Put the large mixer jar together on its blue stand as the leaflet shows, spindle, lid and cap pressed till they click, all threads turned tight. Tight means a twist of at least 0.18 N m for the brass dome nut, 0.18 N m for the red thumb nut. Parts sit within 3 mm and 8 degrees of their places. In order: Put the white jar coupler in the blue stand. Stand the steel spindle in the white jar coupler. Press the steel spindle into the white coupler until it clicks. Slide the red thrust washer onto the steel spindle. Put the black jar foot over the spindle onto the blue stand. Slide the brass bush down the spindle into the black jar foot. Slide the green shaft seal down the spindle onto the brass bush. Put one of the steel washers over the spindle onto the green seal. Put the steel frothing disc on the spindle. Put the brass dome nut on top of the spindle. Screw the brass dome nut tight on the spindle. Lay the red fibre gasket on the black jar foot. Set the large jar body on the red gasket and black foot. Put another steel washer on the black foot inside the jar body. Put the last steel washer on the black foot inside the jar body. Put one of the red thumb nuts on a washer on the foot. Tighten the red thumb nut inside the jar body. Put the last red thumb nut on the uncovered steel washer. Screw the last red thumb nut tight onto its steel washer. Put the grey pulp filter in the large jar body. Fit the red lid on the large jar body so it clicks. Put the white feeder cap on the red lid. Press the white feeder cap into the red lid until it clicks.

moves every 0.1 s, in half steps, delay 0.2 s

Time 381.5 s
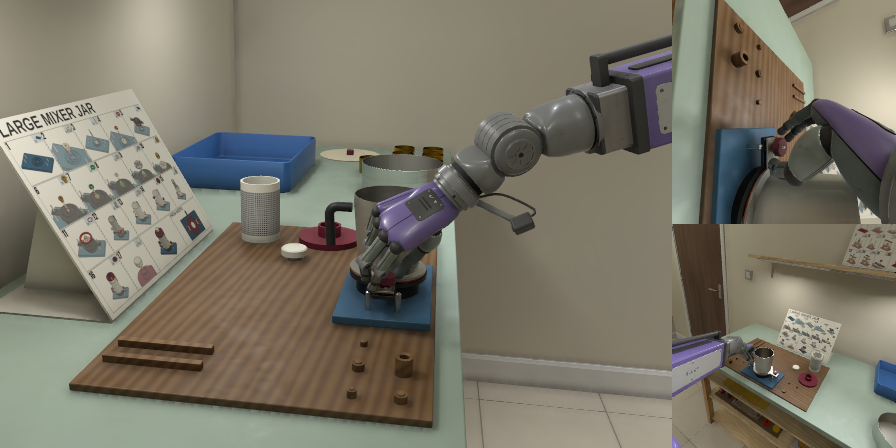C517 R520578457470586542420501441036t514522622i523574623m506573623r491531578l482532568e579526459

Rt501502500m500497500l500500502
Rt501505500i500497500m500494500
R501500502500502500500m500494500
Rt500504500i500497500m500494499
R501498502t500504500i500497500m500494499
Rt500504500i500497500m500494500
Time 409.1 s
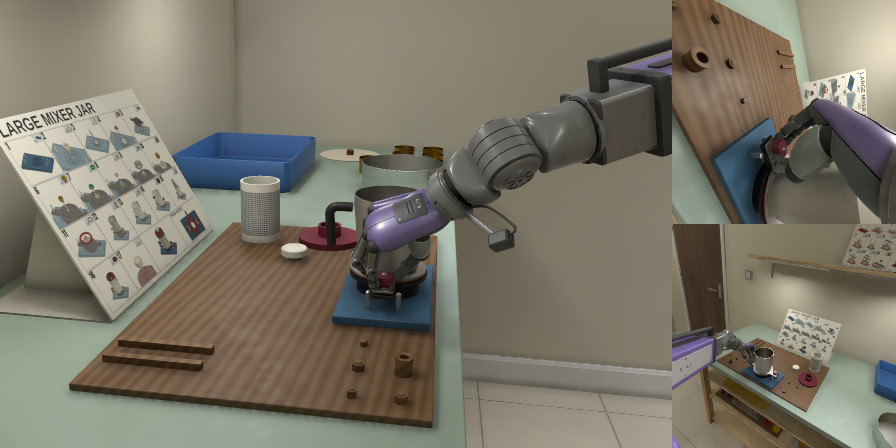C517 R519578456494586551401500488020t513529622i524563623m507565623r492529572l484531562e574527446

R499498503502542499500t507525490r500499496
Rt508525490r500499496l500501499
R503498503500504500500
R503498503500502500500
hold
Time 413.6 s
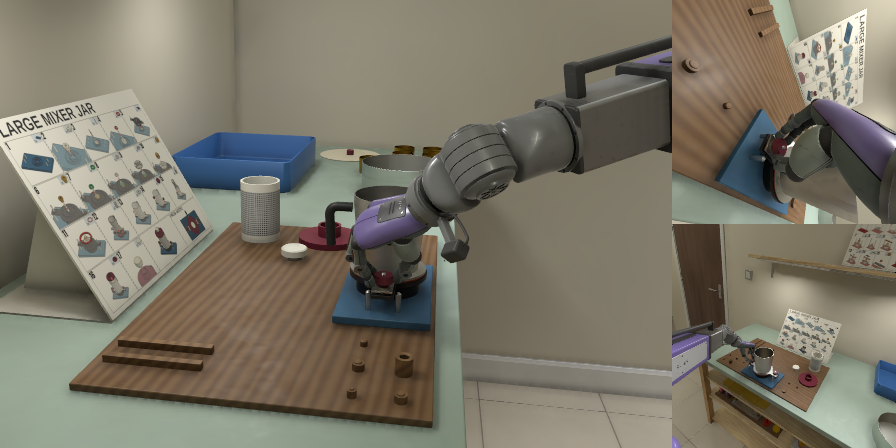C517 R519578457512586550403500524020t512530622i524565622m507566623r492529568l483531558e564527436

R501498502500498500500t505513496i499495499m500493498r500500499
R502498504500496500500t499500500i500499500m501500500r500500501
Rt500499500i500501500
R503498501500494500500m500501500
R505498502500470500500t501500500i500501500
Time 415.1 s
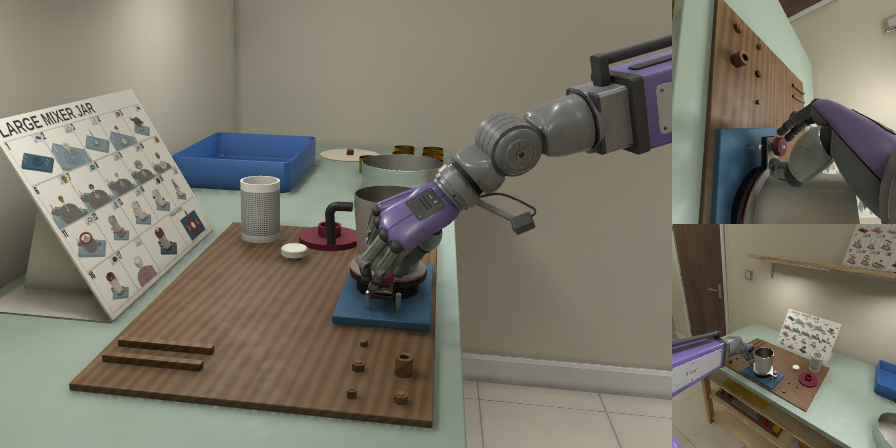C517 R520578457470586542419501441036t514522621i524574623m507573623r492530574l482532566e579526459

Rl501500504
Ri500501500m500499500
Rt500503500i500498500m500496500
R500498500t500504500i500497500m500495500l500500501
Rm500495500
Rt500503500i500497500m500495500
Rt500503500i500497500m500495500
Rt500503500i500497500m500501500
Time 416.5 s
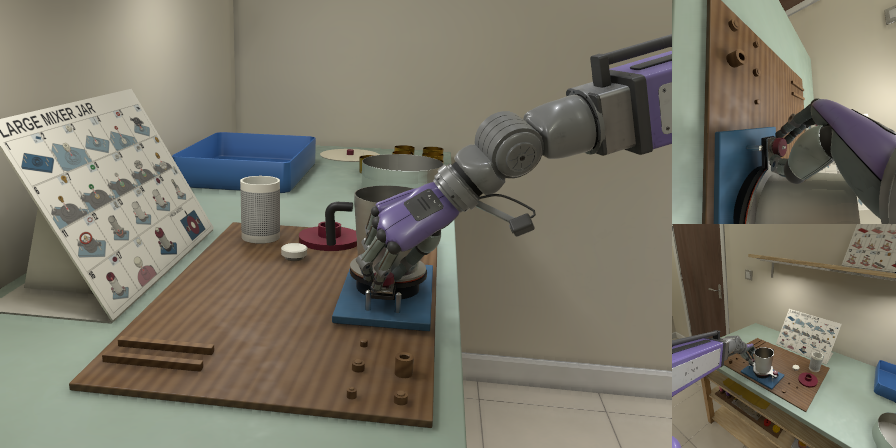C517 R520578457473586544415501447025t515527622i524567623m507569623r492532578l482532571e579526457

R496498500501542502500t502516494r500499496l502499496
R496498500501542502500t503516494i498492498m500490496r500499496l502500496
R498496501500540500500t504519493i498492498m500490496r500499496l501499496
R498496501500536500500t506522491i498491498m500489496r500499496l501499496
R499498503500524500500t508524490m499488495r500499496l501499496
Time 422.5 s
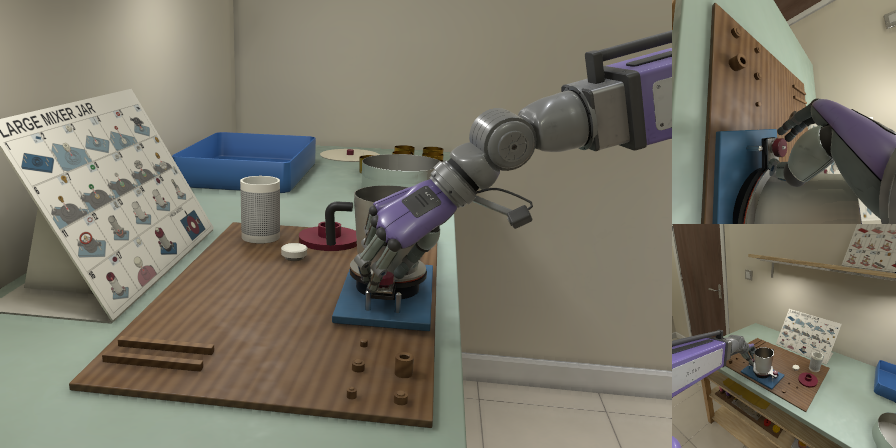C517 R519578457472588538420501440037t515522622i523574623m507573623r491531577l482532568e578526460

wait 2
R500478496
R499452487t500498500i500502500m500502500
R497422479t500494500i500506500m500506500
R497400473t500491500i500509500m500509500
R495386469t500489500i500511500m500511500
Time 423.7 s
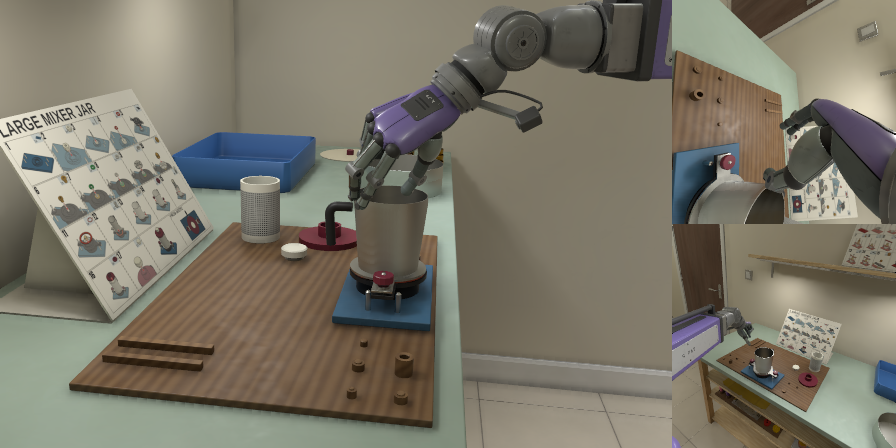C517 R516546451474589537418500442067t515507622i524589623m507589623r492531578l482532570e575499456

R445516614486514493500
R445516614488514492500
R446516611488516492500
R446516611487516495500
R446516611487514495500
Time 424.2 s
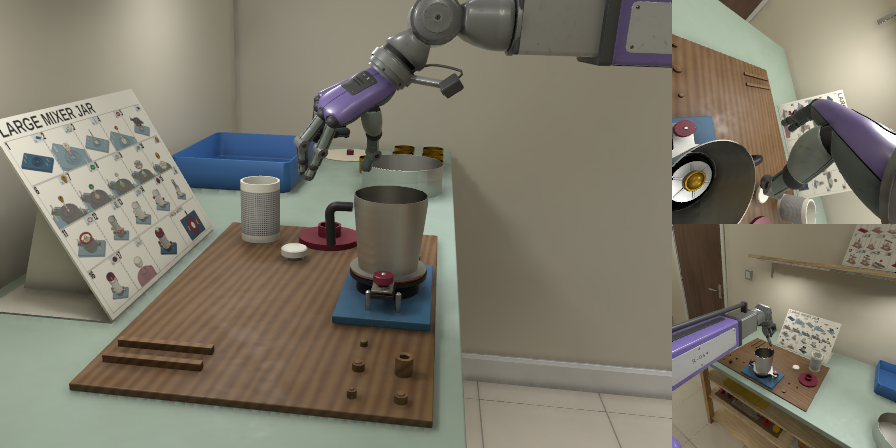C517 R501546479486595528412501453080t515500622i524595622m507595623r492531578l482532570e557498480

R446516611487514495500
R447516613487514495500
R447516613485514496500
R446516611485516496500
R448516610486516498500
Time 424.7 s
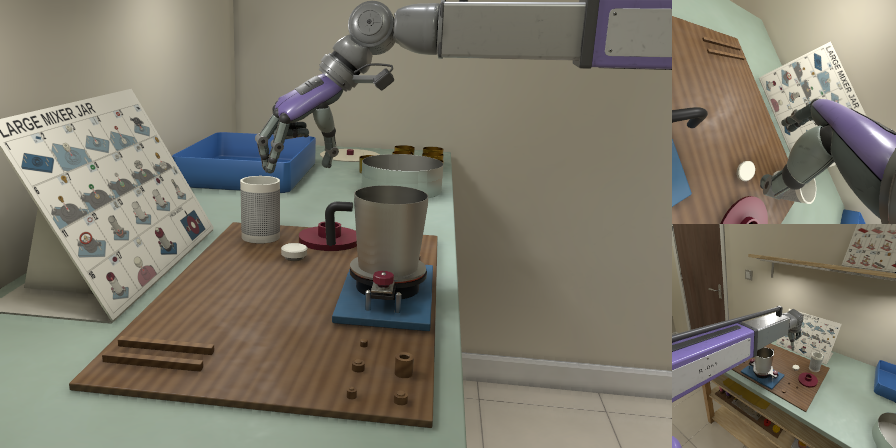C517 R488551505494598518407501464080t515500622i524595622m507595623r492531578l482532570e538501507

R449518608488514497500
R454520599488512497500
R465524574491510500500
R480522548496506500500
R492512521498504501500
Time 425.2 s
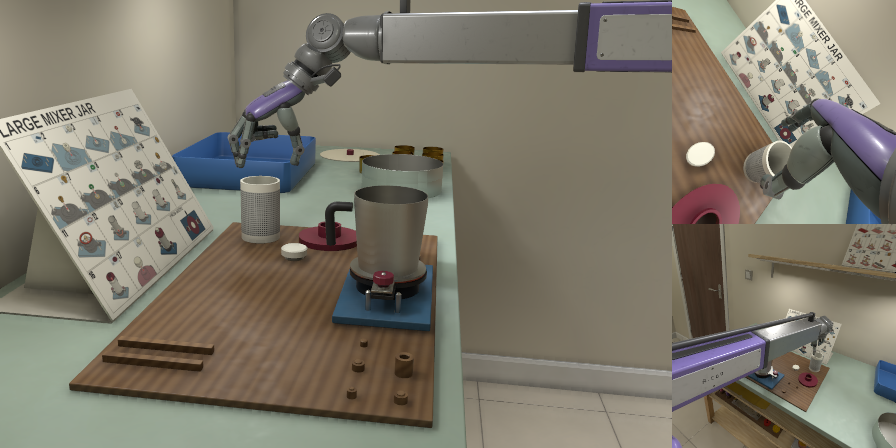C517 R472557538500600502402501478080t515500622i524595622m507595623r492531578l482532570e522506537

hold
R504498498
hold
hold
hold
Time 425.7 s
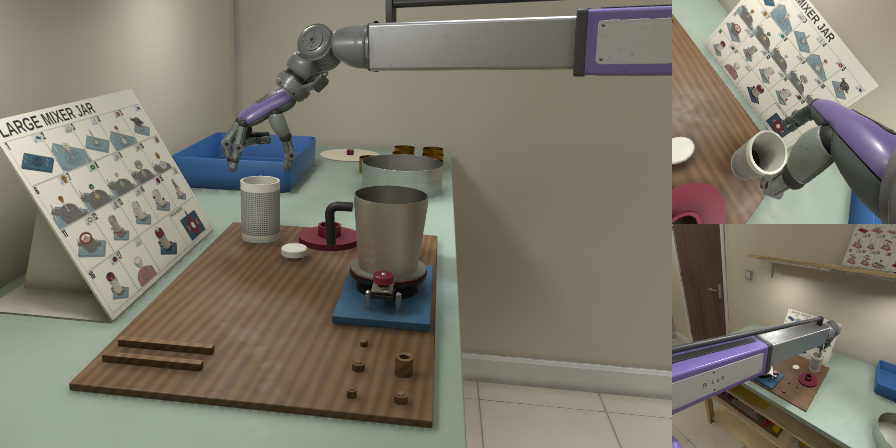C517 R469561544500600500402500481080t515500622i524595622m507595623r492531578l482532570e519509543

R502498499
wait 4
R502496499
hold
R504496498
hold
hold
hold
R501510497
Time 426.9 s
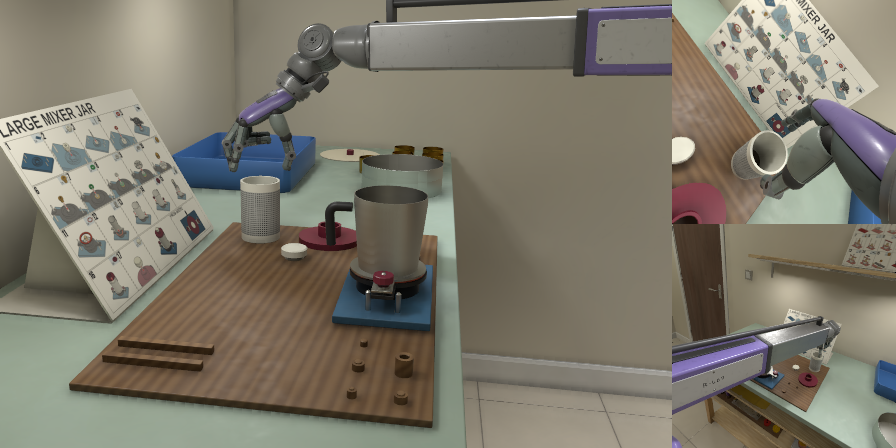C517 R469560544500600500402500481080t515500622i524595622m507595623r492531578l482532570e519509542

R501522497t500502500i500498500m500498500
R501526497t500505500i500495501m500494500
R504522498i500497501
R502512499t500504500i500496501m500494500
Rt500503500i500494500m500495500
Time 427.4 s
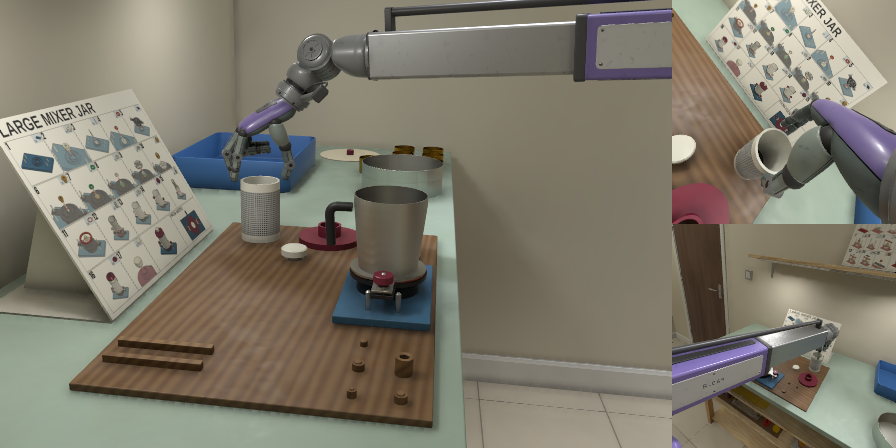C517 R469565543500600500402500481074t515503622i524592622m507592623r492531578l482532570e519512542

Rt500503500m500495500
Rt500503500i500495500m500495500
Rt500501500i500498500m500499500
Rt500506500i500496501m500498500r500500499l501500499
Rt501511500i500494501m500496500r500499496l501499497
Rt501513499i499493500m499494499l502499496
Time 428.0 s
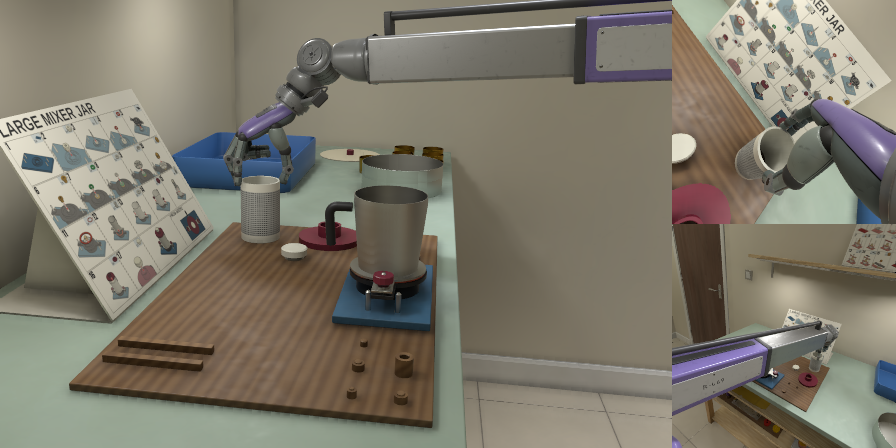C517 R469567543500600500402500481065t515505622i524586623m507586623r492531578l482532570e519514542

Rt501512499r500499496l502499496
Rt501513499i499492500m500493499r500499496l502500496
R504494500t500512499i500491500r500499496l501499496
R504474498r500499496l501499496
R507450495r500499496l500499496
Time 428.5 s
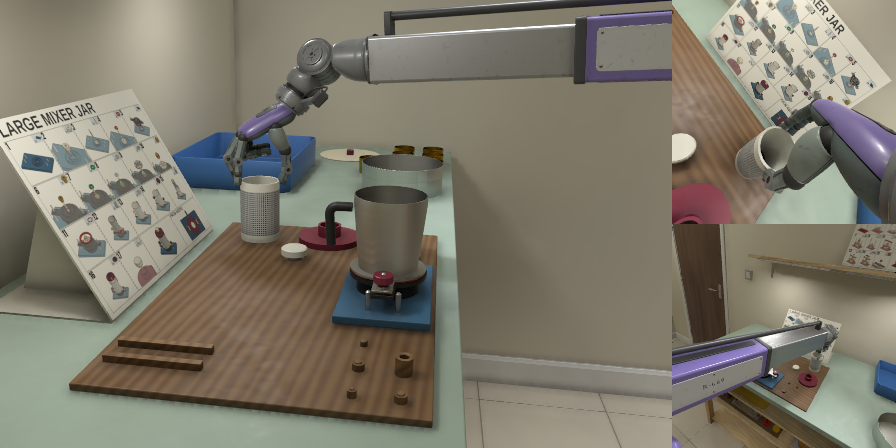C517 R469567543500600500402500481063t515507622i523586623m506586623r492530574l483531566e519514542

R518420481r500499496
R530402465r500499496
R546400445r500499496l501501498
R557412431
R565428419
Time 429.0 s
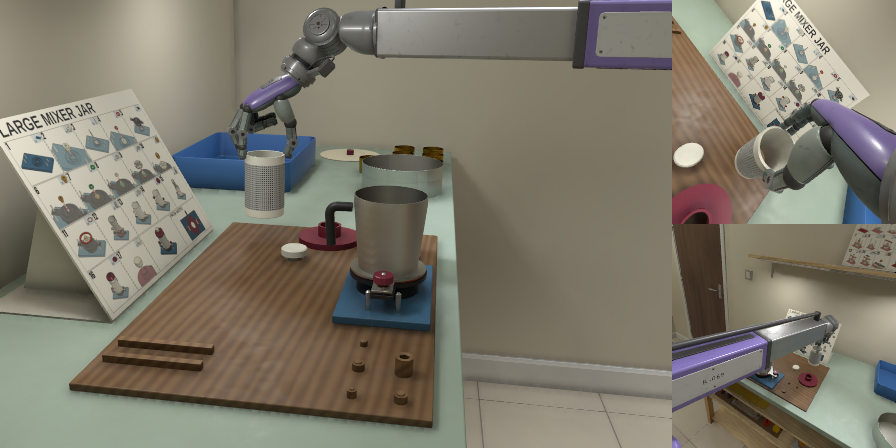C517 R472551539500600500402500481063t515507622i524585623m507585623r492529568l483530559e522501538

R570440412r500500497l500501499
R574450410
R576454410
R575458408
R577458407
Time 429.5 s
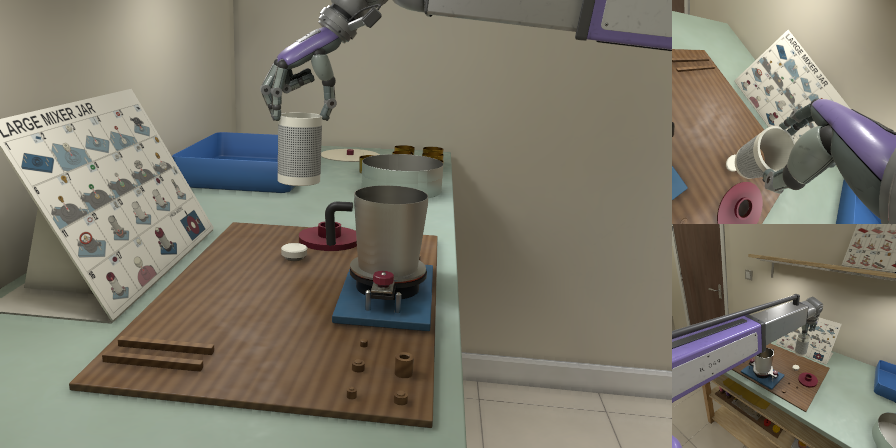C517 R490532518500600501402500481063t515507622i524585623m507585623r492528565l484531556e540485518

R577460407
R577462407
R577474407
R572490411
R552510435
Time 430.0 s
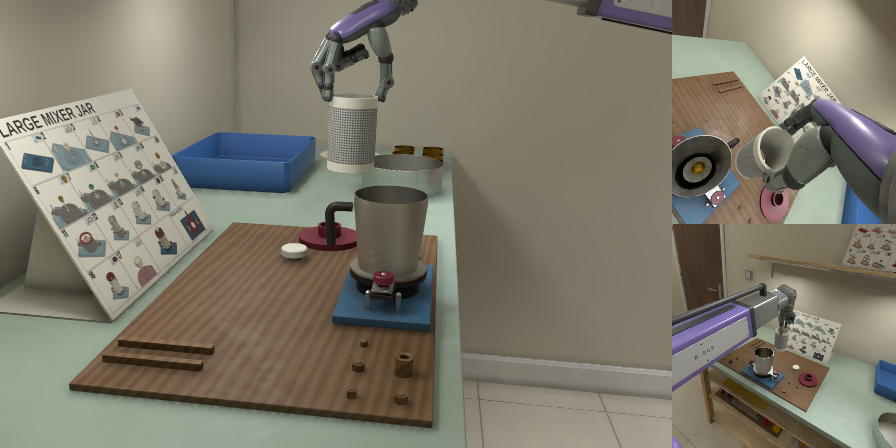C517 R508523495500600501402500481063t515507622i524585623m507585623r492528565l483531556e561476496

R528526466
R511522486
hold
hold
hold
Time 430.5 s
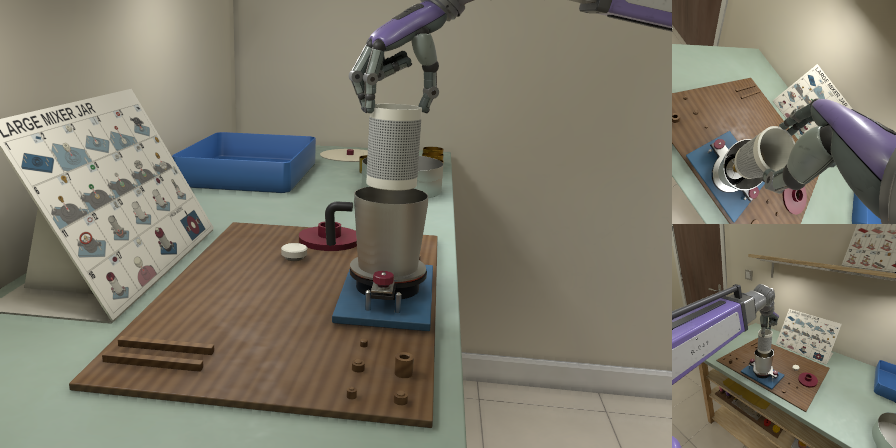C517 R522524478500600501402500481063t515507622i524585623m507585623r492528565l483531556e573479484

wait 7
R502500504
hold
hold
hold
R502502504
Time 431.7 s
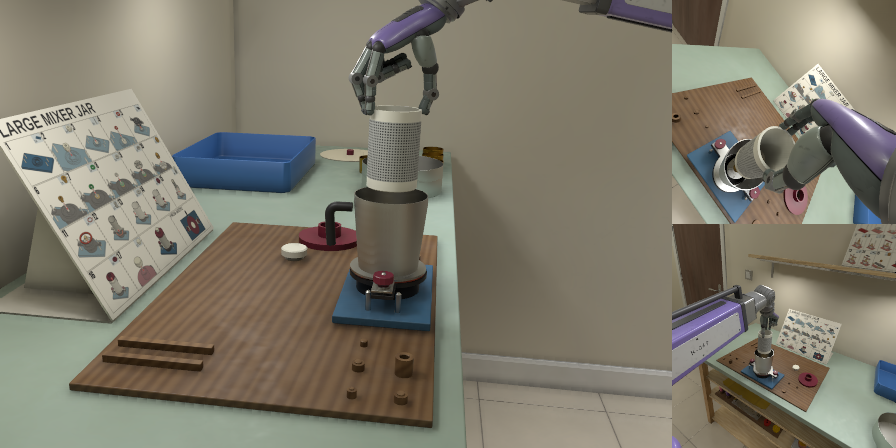C517 R522525478500600500402500481063t515507622i524585623m507585623r492528565l483531556e573479484

R502506505
R502504505t502513499i498492501r499501498
R502502504
R501514502
R500530500
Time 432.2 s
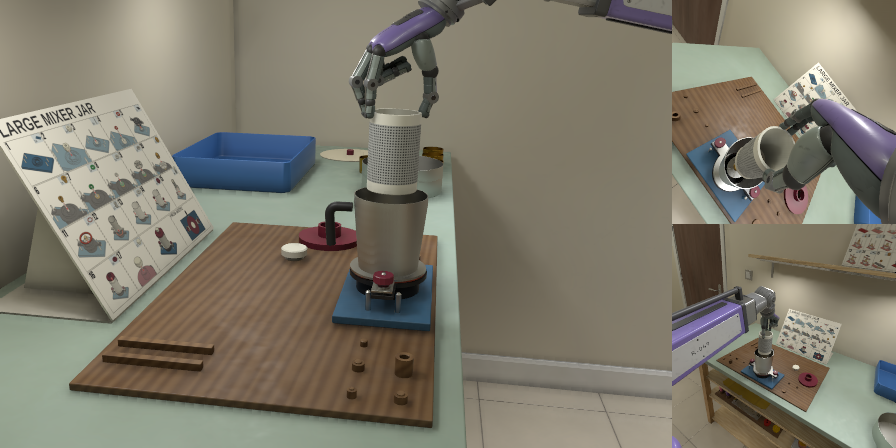C517 R522526478500600500402500481063t515507622i524585623m507585623r492528564l483531556e573480485

R503540501
R503544501t499512499
R501546502
R501546502
R503544501
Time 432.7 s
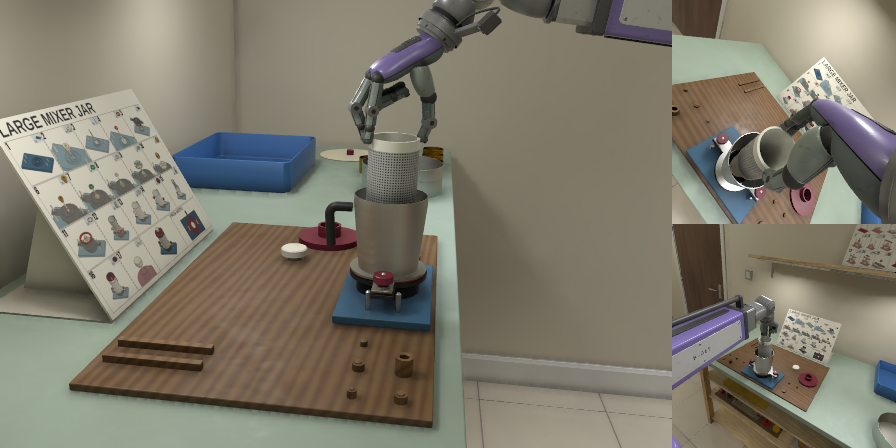C517 R522536478500600500402500481063t516507622i523586623m506585623r492529564l483531556e573487485

R503544501
R503544501
R503540501
R500532500
R500524500
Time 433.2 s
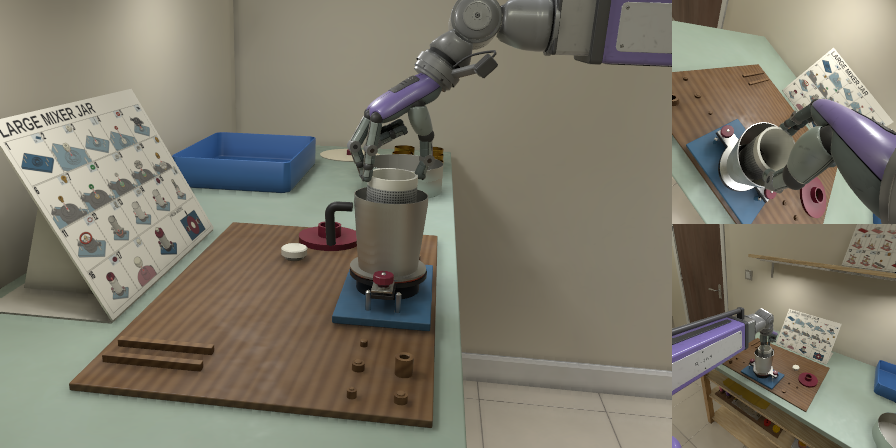C517 R522548479500600500402500481063t515507622i523586623m506585623r492529564l483531556e573498485

R501512502
R503502501
hold
hold
hold
Rt500506500i500496500m500497500r500500499
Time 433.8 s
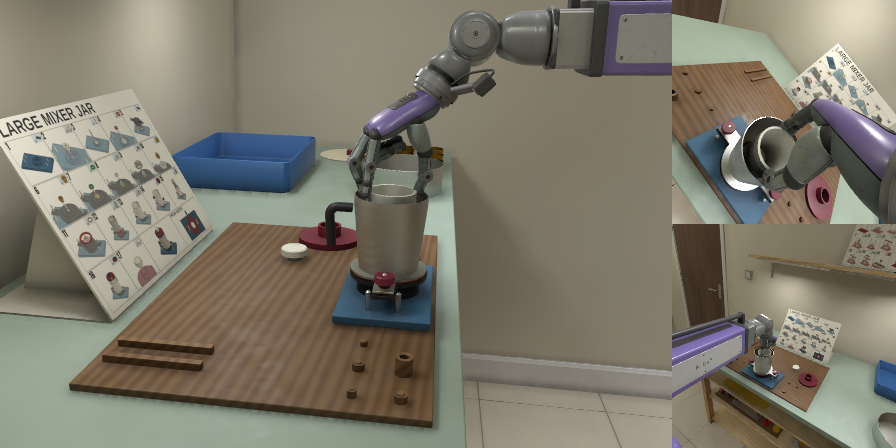C517 R522553478500600500402500481063t515507622i523586623m506585623r492529564l483531556e573502484

Rt500500499i499500500m500499500r500500501l501500500
Rt500499500i500501500m500501500r499500500l499500500
Rr500500499l499500500
Rt500499500i500501500m500501500r500500499l500500501
Ri500501500m500501500l501500500
Rt500496500i500503500m500503500
Rm500503500
Ri500501500
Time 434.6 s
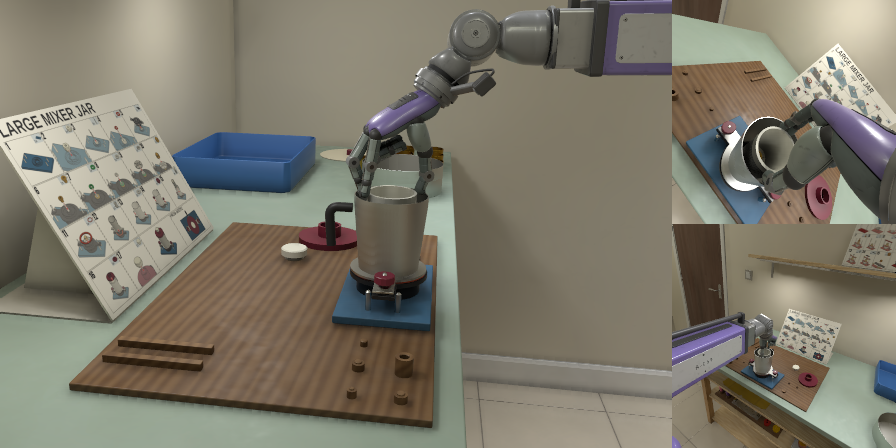C517 R522553478500600500402500481067t515505622i523588623m506587623r492529564l483531556e573502484

hold
R503494501t500496500i500499500
R503482501m500502500
R503480501m500501500
R501488502t500499500i500501500m500502500r500500503l500500502
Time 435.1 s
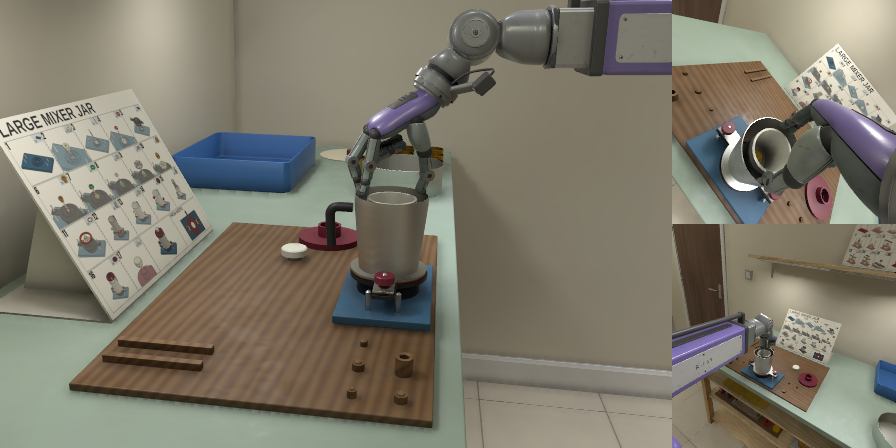C517 R522553478500600500402500481071t515504622i523589623m506590623r492529564l483531556e573502484

Rt500502500i500502500m500501500l500500508
Rr499501509l500500510
Ri501501500r499501506l500499508
Rr500501504l500501507
Rt500501500r500501503l500501506
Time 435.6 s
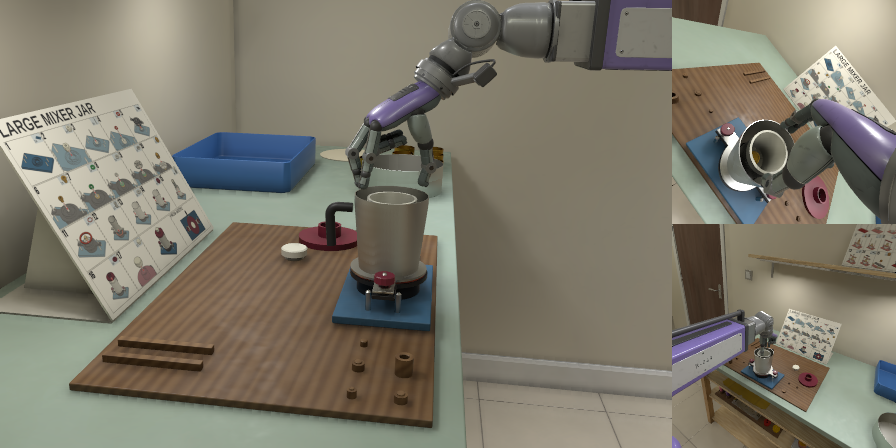C517 R522550478500600500402500481074t515502622i523591623m506591623r492529569l483531562e573500485

Rr500501503l500502504
Ri500501500r500501503
Rl500501502
hold
R500490509t500503499i500496500m500496500
R496476519t500505499i500495500m500495500
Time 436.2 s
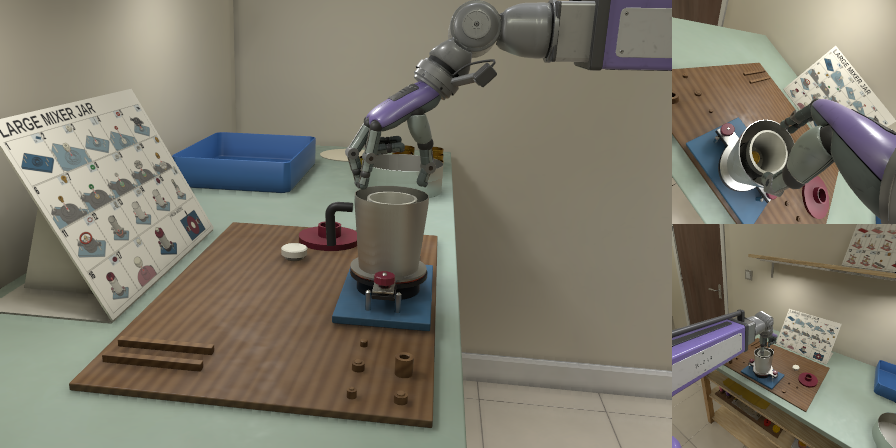C517 R522550478500600500402500481073t515503622i524591622m506591623r492531577l482532569e573500485

R485482546500504500500i500495500m500495500
R475506581500508500500t500503500i500494500m500495500
R466530600500508500500t500502500m500495500
R466546605500508500500t500503500
R467556604500508500500t500503500
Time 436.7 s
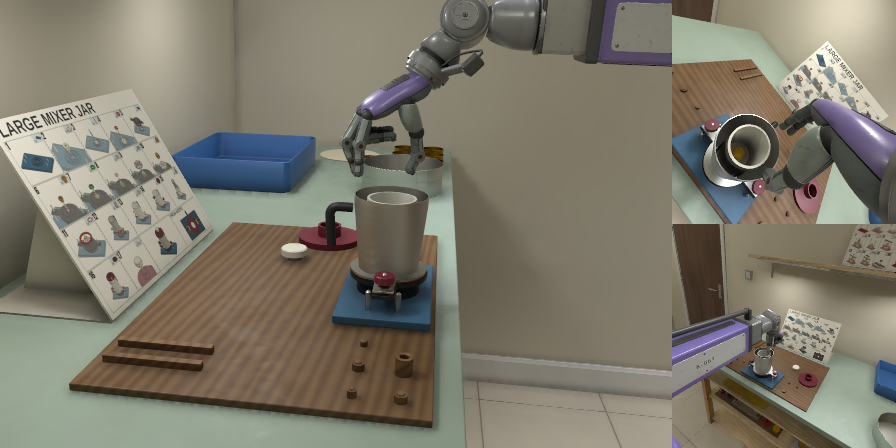C517 R519549489500600500401500484062t515508622i524585623m506586623r492531578l482532570e570498492

R467558602500508500500t500503500
R467560602503508501500i500498500m500498500
R468562601503510501500t500506500i499496501m500496500r500499497l501500498
R469562599501510502500t500501500i500500501m500501500r499500500l500500501
R470562594501508502500i500502500m500502500
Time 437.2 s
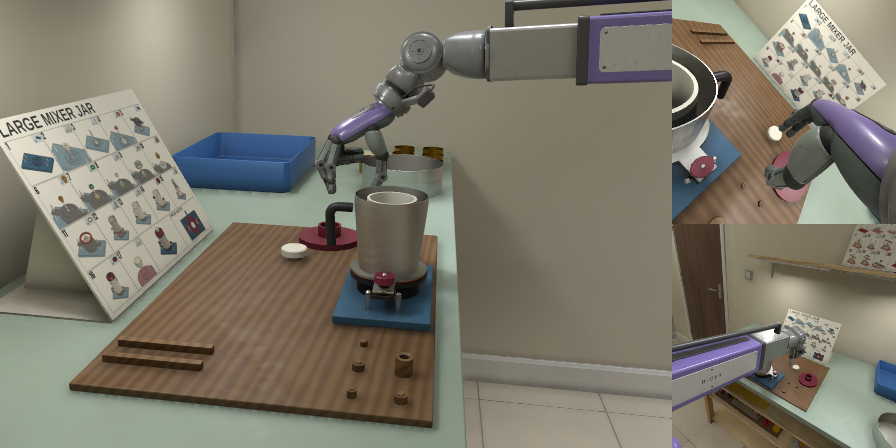C517 R509564517501600499400501491054t515512622i524582623m506582623r492531578l482532570e559511515

R474556579502506499500m500502500r500501501
R483544556502504499500
R491528530
R498512510501502502500
hold
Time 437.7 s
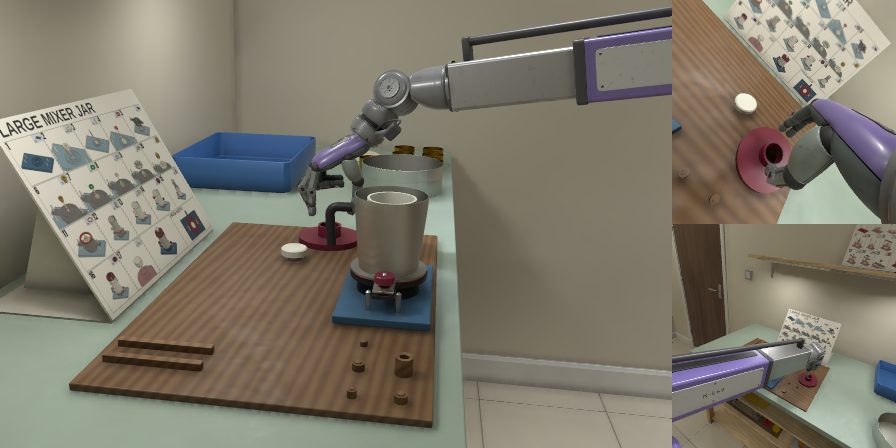C517 R502579538501600499400501497053t515514622i524582623m506582623r491531578l481532571e551524533

hold
hold
hold
hold
hold
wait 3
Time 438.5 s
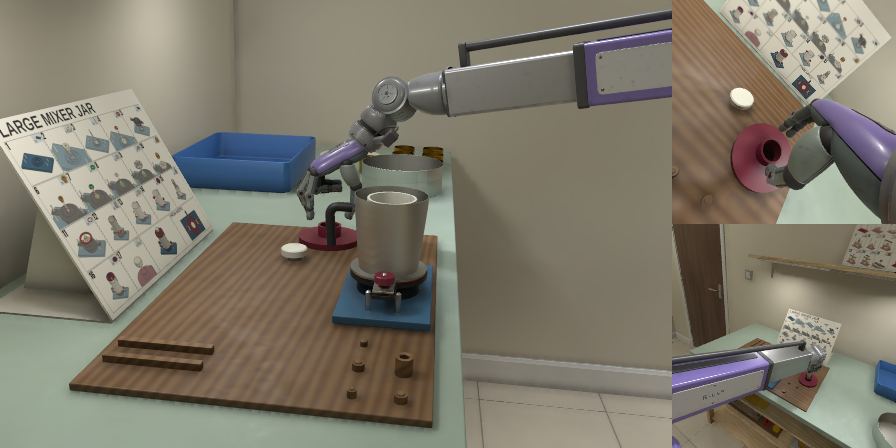C517 R501581541500600500400500499053t515514622i524582623m506582623r492532578l481532571e551526534

R502496499
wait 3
R500514500
R498528501i500498500m500498500
R500532500t500503500i500495500m500495500
R502528499i500495500
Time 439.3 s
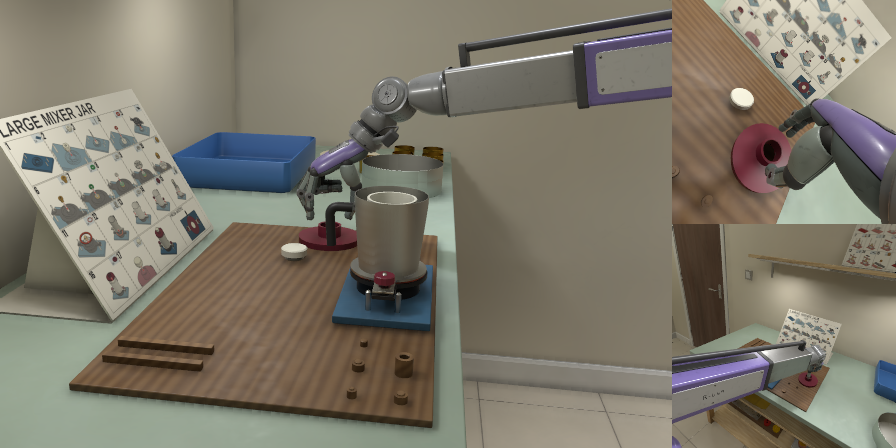C517 R501582541500600500400500499053t515514622i524582623m506582623r492532578l481532571e551527534

R502518499t500503500i500495500m500495500
Rt500502500i500495500m500495500
Rt500502500i500495500m500495500
Rt500502500i500495500m500495500
Rt500503500i500495500m500495500
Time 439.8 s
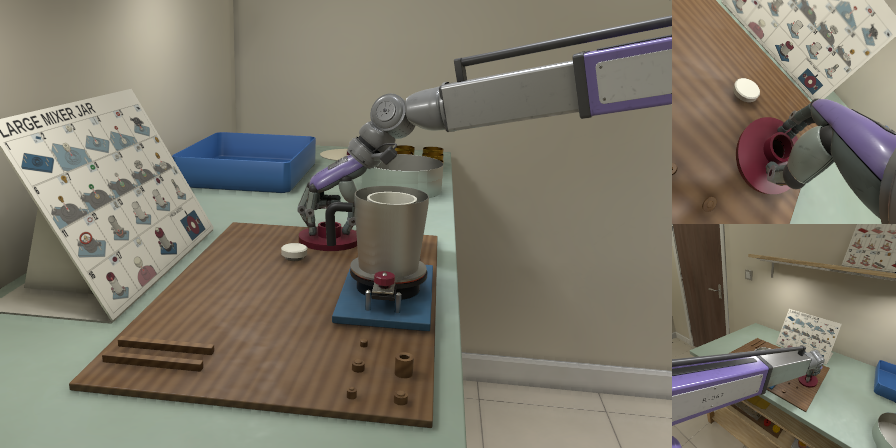C517 R500589541500600500400500499045t515516622i524577623m506576623r492532578l481532571e550532534

Rt500504500i500495500m500495500
Rt500499500i500499500m500495500
Rt500502500i500498500m500499500
Rt500511498i499495499m500497498r500499498l501500499
Rt501520495i499491498m500494497r500499496l502499496
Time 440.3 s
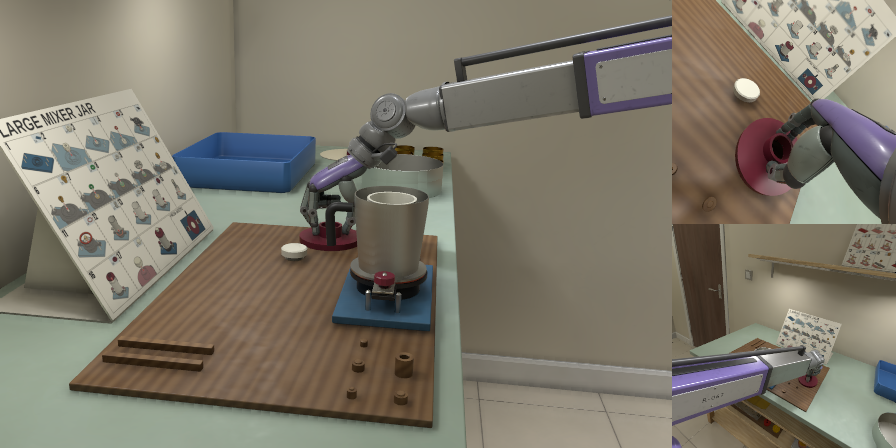C517 R500588541500600500400500499038t515517622i524570623m506569623r492532578l481532571e550532534

R500494500t502523494i499489498m500490497
R500478500i499488498r500499496l502499496
R502456499m499489497r500499496l502500496
R505428496m499489496r500499496l502500496
R507404490t502522494i498488497r500499496l501499496
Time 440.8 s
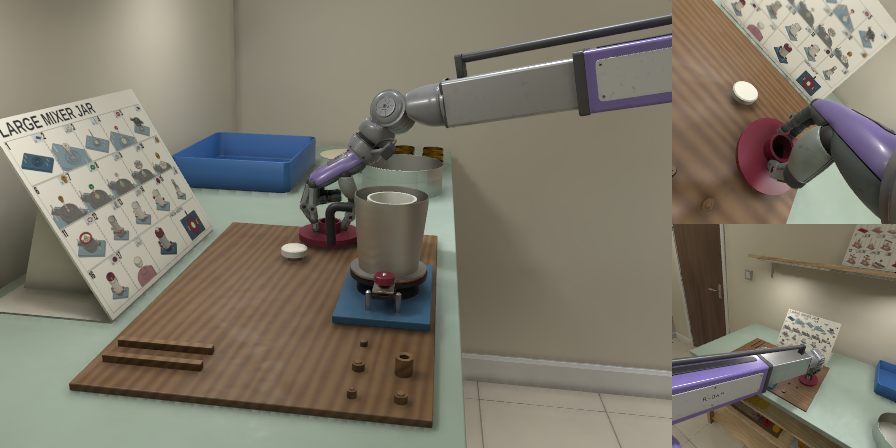C517 R500587541500600500400500499034t515520621i524570623m507569623r492531575l483531567e550531534

R509392476r500499496l500499496
R514394463
R520404445r500499496l500500498
R526416430r500499496l501501498
R532434414
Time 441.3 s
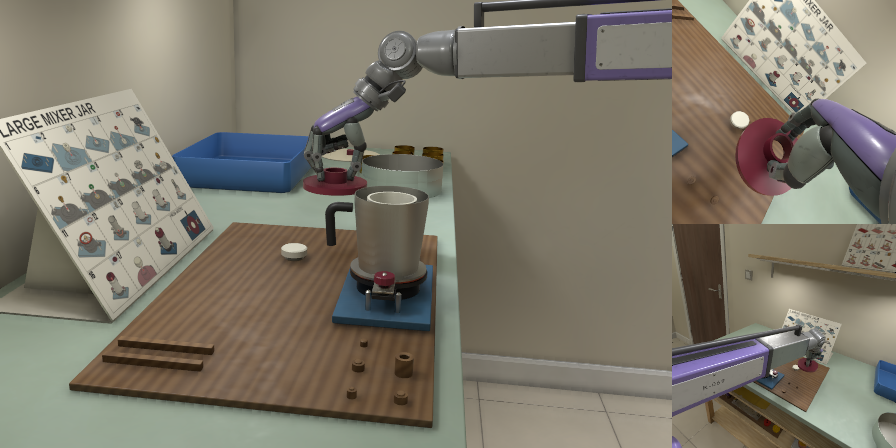C517 R503560534500600500400500499034t515519622i524569623m506568623r492529569l483530560e553510529

R536450403t503522494r500500496l500501499
R535466397
R536476394
R538482393
R539488395
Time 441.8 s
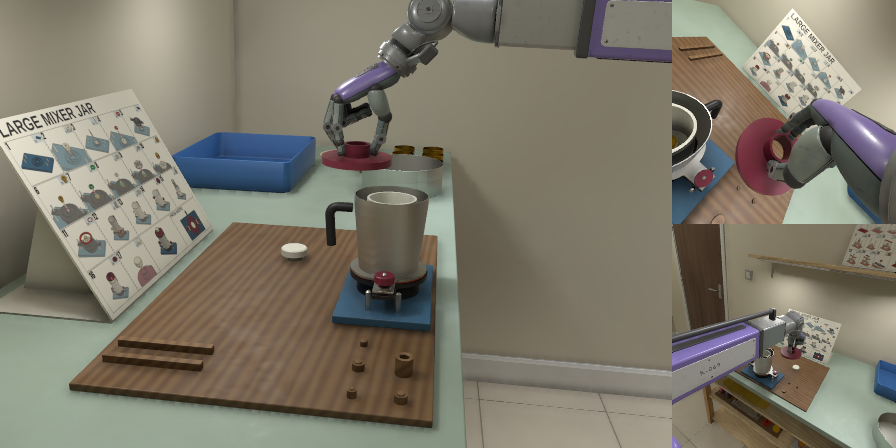C517 R511545509500600500400500499034t516519622i524569623m506568623r492528565l483531557e562496508

R535494397
R533502402
R526512430
R517518460
R508514483
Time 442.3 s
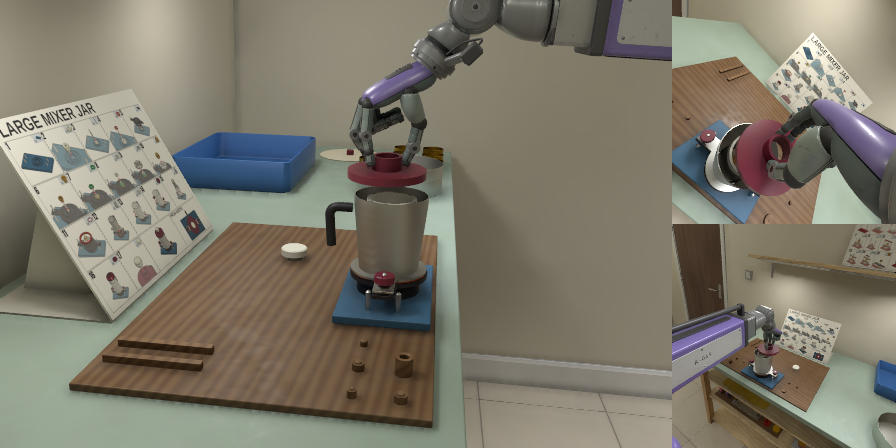C517 R520544481500600500400500499034t516519622i524569623m506568623r492528565l483531557e573495484

hold
hold
hold
Rt501522494i498489498m500491497r499501498l501500500
hold
hold
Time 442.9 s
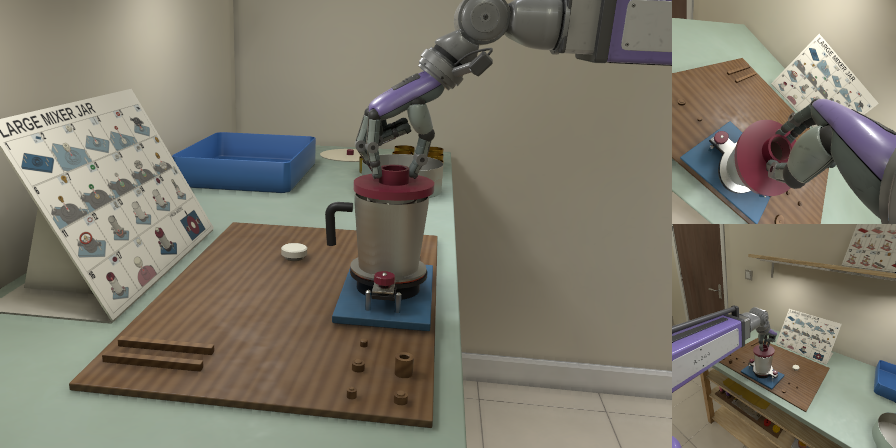C517 R522547478500600500400500499034t516519622i524569623m506568623r492528565l483531557e575497480

hold
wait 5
R501500502
R499502503499500503500
R498502501
R500502500498500501500
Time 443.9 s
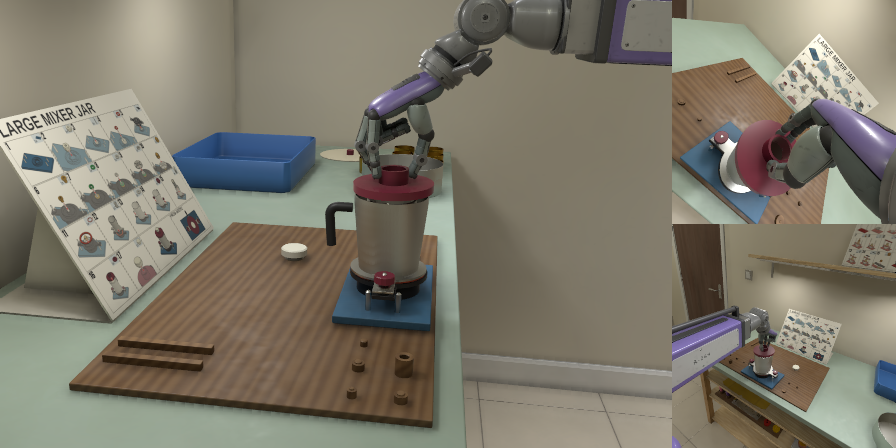C517 R522547478500600500400500499034t516519622i524569623m506568623r492529564l483531556e575497480

R503510501
R503520501
R501514502
hold
hold
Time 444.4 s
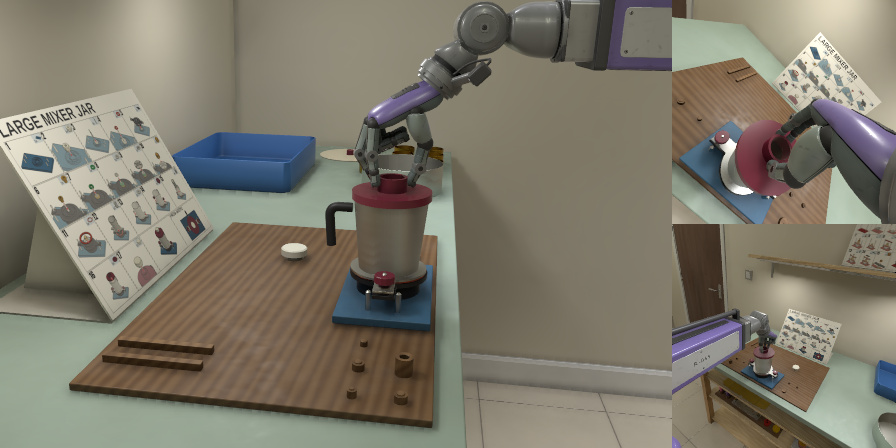C517 R521550478499600499400499499034t516519622i524569623m506568623r492529564l483531556e575500481

hold
R503508501
R503516501
R501520502
R501526502
hold
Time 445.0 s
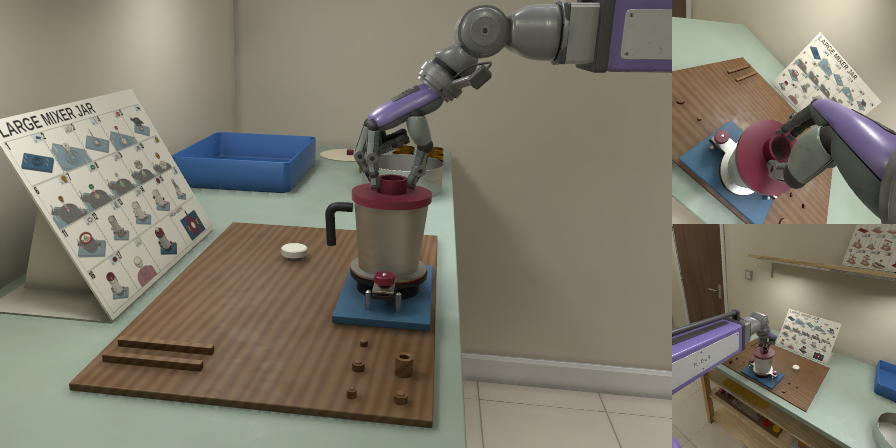C517 R521551478498600499400498499034t515520621i524569623m506568623r492529564l483531556e575501481

hold
hold
R501506502
R501496502
R501490502
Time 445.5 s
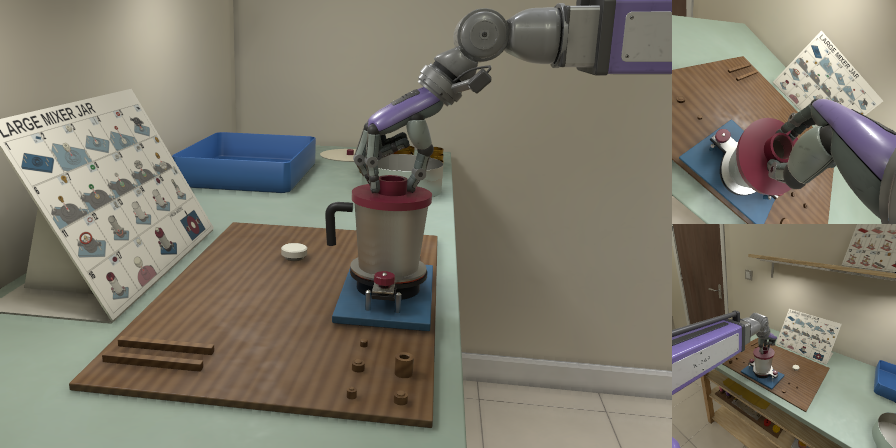C517 R522552478499600499400499499034t516520621i524569623m506569622r492529564l483531556e575502481

R503488501
R502488499
hold
R503492501
hold
